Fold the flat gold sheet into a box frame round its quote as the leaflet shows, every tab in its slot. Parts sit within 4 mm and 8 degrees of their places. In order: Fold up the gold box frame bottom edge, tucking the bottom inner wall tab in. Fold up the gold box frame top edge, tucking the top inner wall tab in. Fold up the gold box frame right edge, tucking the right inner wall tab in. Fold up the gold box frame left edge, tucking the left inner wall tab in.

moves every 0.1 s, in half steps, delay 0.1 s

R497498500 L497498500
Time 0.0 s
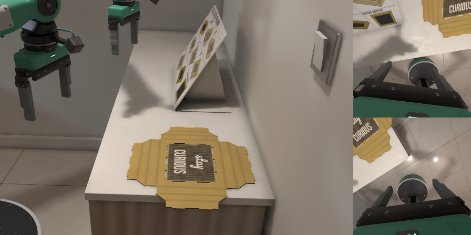C529 R434601429500600501464501407110e369558363 L463598525500600500463500407110e430556611

B503500500
B512500500
B525500500
B537500500
B545500500
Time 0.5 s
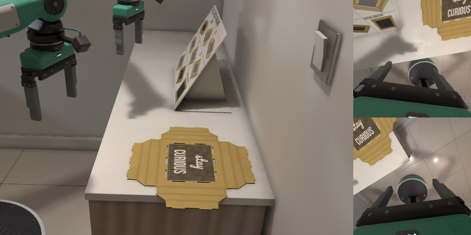C529 R442600426501600501464501407110e377558360 L471598522500600500463500407110e438556608

B550500500
B552500501
B550500501
B545500500
B536500500
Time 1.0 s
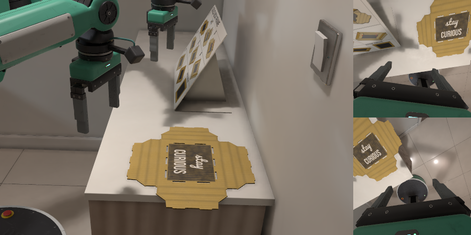C529 R466601417500600501464501407110e401558350 L495598513500600500463500407110e461556599

B525500500
B512500500
hold
hold
hold
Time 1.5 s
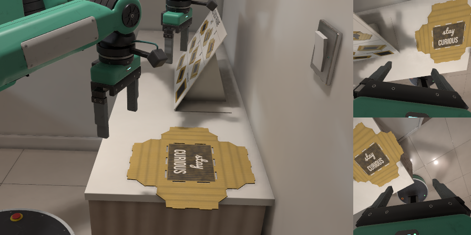C529 R471600415501600501464501407110e407557348 L500597511500600500463500407110e467556597

hold
R503510511500514500460 L506510480497514506460
R501516530501530499460 L509516463494530508460
R502526548500538497460 L516526442493536510460
R504534558500538497500 L522534431491536511460
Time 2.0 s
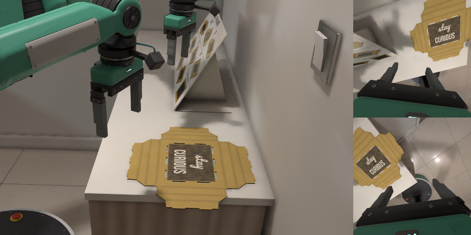C529 R473605422501600501446501416110e410559350 L504602502493600497446494416057e471558591

R506540564501536499500 L523540424491536511460
R506542561503536497500 L523540424491536511460
R505544559501536496460 L523544427493536510471
R504546555501538496475 L521548429493536510500e530520425
R505548554503538497500 L519552434493536510500e529528421
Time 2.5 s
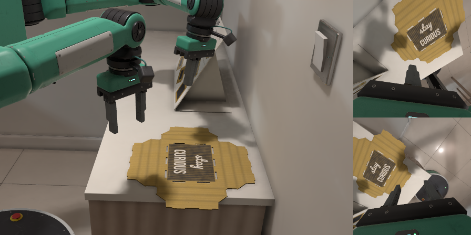C529 R474615436503600501423503436056e419563359 L510613485482598494425483436000e481563573

R505552551501536499500 L519554437491536511500e525536422
R504556550500536497500 L519560439491536511500e521540424
R502558545500536497500 L516564442491536511500e518538418
R504558544501538496500 L516562442491536508500
R504558544501538496500 L515562444491536508500
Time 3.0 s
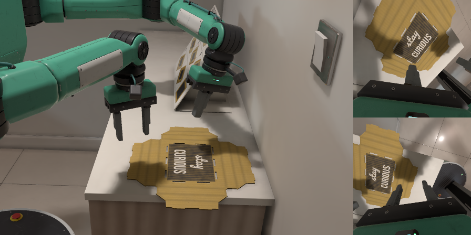C529 R476632450505600501405505468056e426571368 L516630468469595495410470469000e486573553

R502560542503536497500 L515564446493536510500
R501560538501536499500 L515564449491534511500
R501548530500536497500 L510552459491534511500
R501534518501534496500 L505536473493534510500
R498516510501522496500 L500516489496522504500
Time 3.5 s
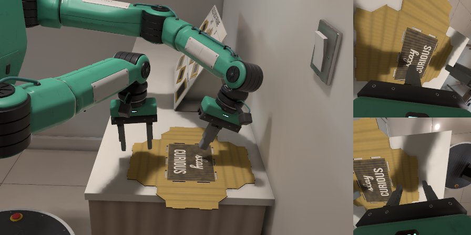C529 R477645458507600500400507499056e430579376 L520643457459591500409459500000e486583533

L497504497
hold
hold
hold
hold
L497496500
